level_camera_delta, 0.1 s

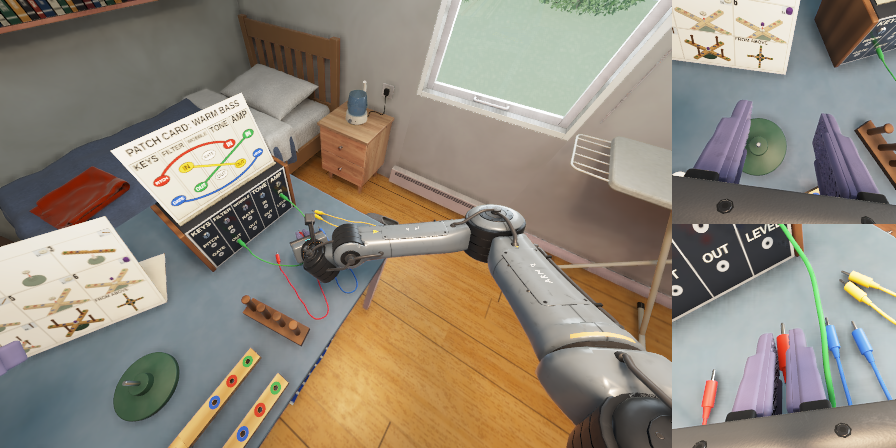R -104 609 399, -35 57 74, 90 0 43, 11. L -432 333 28, -24 77 60, 93 -1 38, 50. Base. Camera 688, 0 81 59, 100 0 0

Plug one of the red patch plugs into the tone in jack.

R490469509500493500489 L500500500 B500500500
